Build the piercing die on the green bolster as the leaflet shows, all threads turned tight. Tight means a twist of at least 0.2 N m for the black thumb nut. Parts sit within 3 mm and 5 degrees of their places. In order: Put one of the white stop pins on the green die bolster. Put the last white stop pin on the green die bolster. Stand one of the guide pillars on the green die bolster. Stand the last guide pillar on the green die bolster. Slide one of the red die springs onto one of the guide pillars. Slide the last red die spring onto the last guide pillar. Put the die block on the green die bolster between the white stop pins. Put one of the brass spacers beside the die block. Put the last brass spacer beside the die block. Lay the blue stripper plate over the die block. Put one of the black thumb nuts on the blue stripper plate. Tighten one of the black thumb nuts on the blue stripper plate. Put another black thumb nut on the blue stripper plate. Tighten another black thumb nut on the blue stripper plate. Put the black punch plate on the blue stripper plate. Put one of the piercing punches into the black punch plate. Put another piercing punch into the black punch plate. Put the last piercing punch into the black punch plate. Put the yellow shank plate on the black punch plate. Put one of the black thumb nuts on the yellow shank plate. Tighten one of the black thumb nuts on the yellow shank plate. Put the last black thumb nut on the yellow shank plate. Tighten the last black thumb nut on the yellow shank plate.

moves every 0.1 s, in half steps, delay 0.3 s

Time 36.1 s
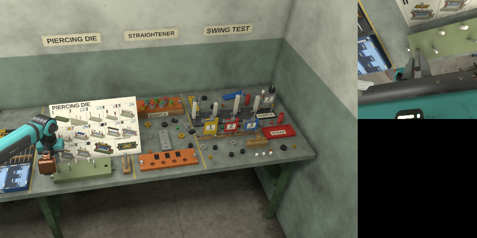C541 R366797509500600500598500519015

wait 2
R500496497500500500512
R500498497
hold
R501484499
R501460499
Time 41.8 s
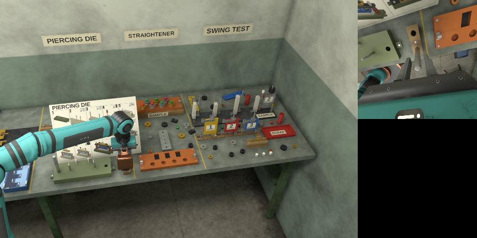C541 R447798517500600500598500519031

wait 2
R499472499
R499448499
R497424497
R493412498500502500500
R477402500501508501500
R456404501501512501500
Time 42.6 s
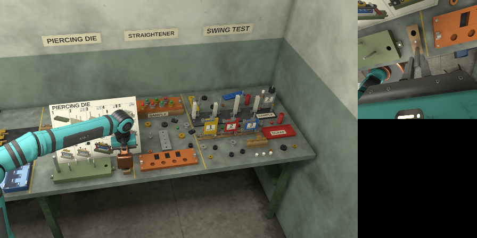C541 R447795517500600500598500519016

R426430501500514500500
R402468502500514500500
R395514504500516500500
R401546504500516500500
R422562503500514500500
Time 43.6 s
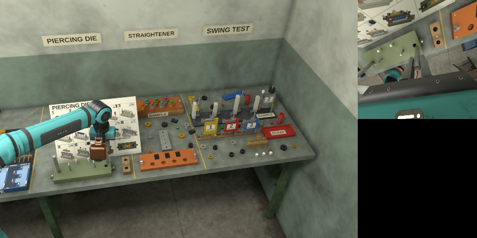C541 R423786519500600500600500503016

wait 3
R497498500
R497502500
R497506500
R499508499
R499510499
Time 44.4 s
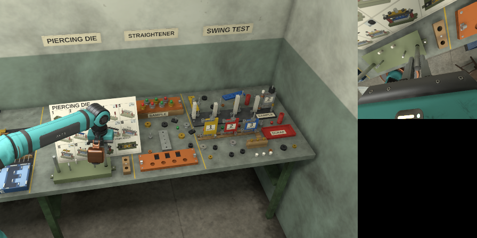C541 R422789519500600500600500502016

R499512499
R497512497
R497512497
R497510497
R499510499
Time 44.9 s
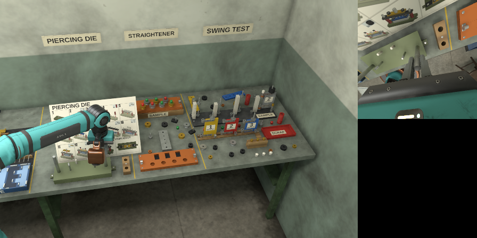C541 R422791519500600500600500502016

R499510499
R499512499
R499512496
R499510496
R497506497
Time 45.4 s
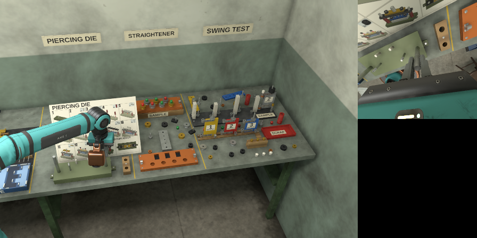C541 R421795519500600500600500502016

R499502499
hold
hold
R499496499
hold
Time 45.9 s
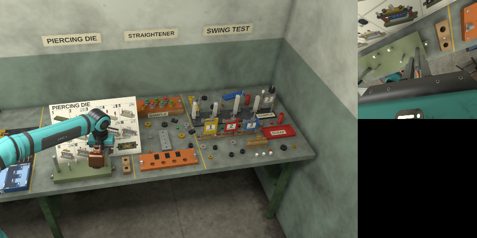C541 R421796519500600500600500502016

hold
hold
R497498497501500499511
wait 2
R499498499500500500500
R499494499
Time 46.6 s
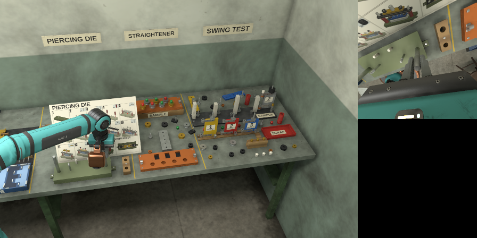C541 R421796519500600500600500502026

R499478499
R499456499
R499434499
R499418499500500500517
R499408499
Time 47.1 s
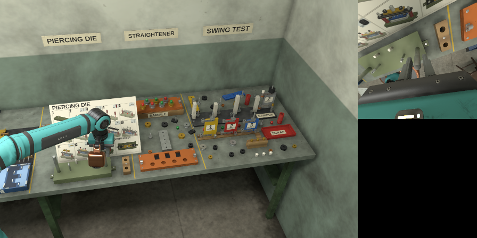C541 R421795519500600500600500502027

R500408497
R500430497
hold
R497482497
hold
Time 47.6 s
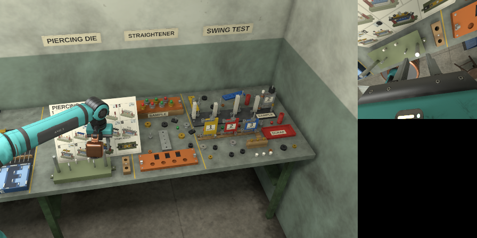C541 R422779519500600500600500502044

hold
hold
R499498499
B500497500
B501492500
B501485500
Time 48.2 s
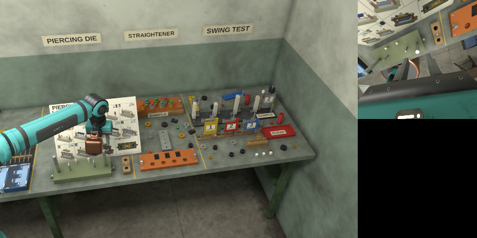C541 R421776519500600500600500502044

B501479500
B502473501
B502467501
B503462501
B503457500
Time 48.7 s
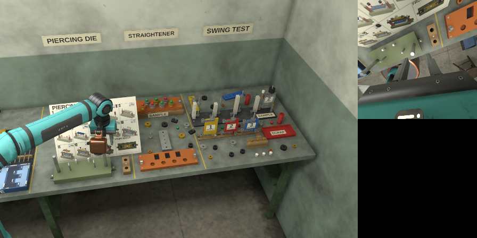C541 R427776520500600500600500502044

B503452500
B503447501
B504443501
B504440501
B504436501
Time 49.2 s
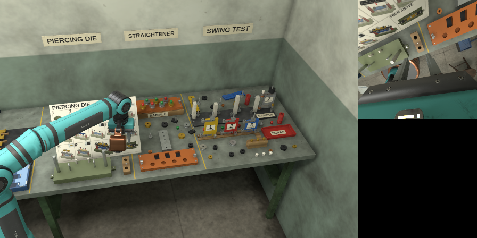C541 R448776524500600500600500502044

B504433501
B505431501
B505429501
B505428501
B505427501
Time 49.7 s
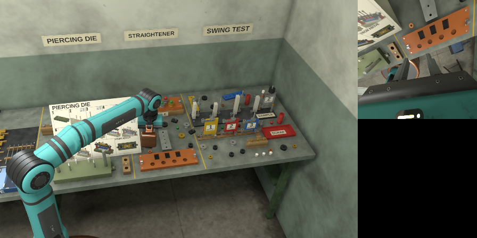C541 R481776531500600500600500502044

B505427502
B505427502
B505428501
B505429501
B504430501
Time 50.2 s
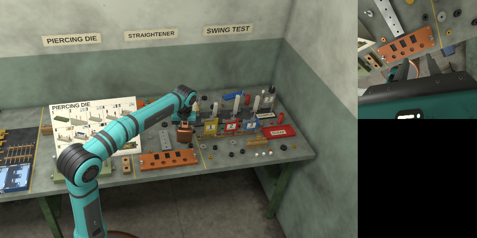C541 R519776539500600500600500503044

B504433501
B504436501
B504439501
B504442501
B504447501
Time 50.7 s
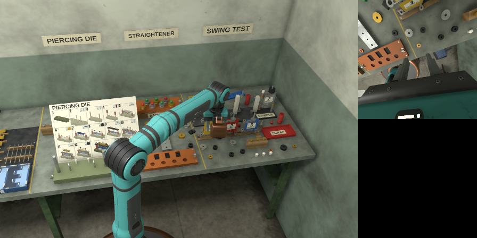C541 R556776547500600500600500503044

B503451501
B503456500
B502461500
B502467501
B502472501
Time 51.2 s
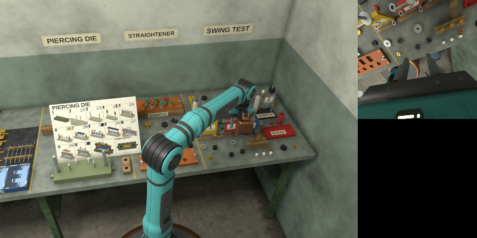C541 R585776554500600500600500504044

B502478500
B501484500
B501490500
hold
hold
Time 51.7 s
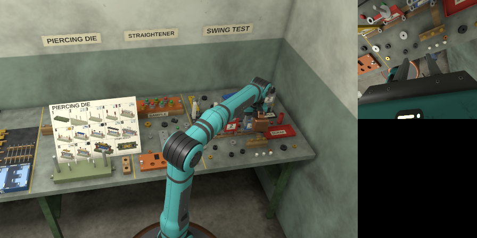C541 R602776557500600500600500504044

hold
hold
hold
R521504519
R544510543
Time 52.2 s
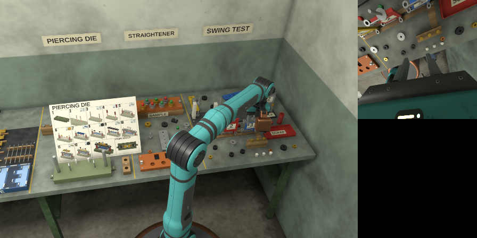C541 R604776558500600500600500504044

R569516569
R586520584
R594522592
R597524595501502499500
R598524597
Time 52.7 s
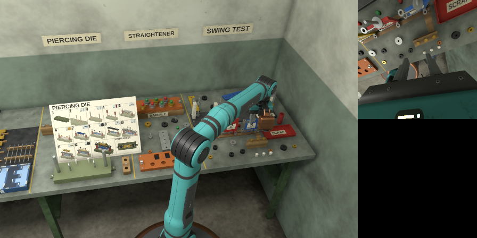C541 R610777563500600500600500504044

R598526597
R600528595
R599530594
R597532595500502500500
R596536594
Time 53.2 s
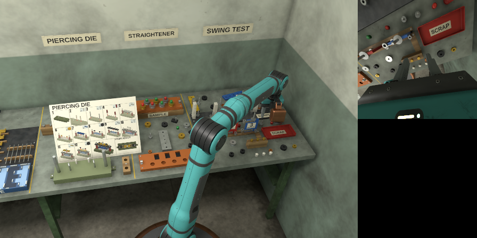C541 R630782583500600500600500503044

R594542592
R592546590
R579550577
R561548561
R537534536
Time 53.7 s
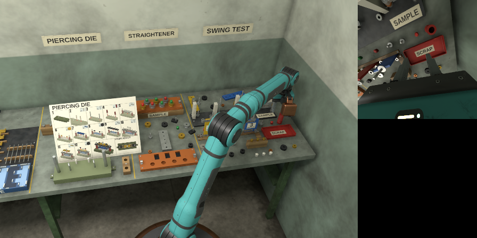C541 R650790602499600499600501502044

hold
R504504504
hold
hold
R494520497501502499500
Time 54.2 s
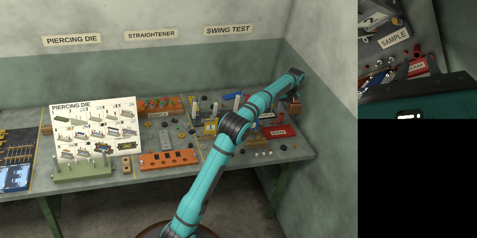C541 R662798614499600499600501502044

R493540496
R493558496
R496560496
R497546497
hold
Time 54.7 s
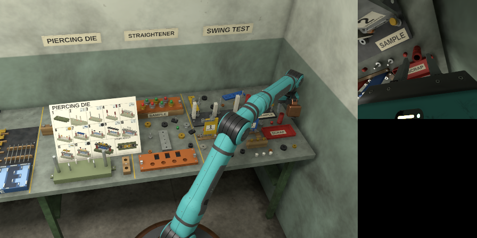C541 R662803614500600500600500502044

R497508497
hold
hold
R499496499500500500460
R499496499500500500460
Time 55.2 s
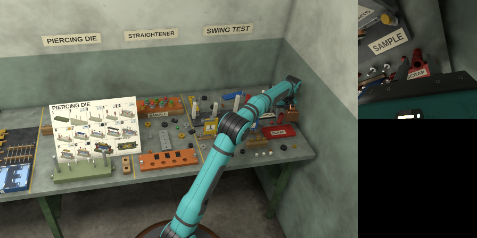C541 R662810614500600500600500501044

R499496499500500500464
hold
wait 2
R499464496501498499500
R497430491501494499500
R492394477500490500500
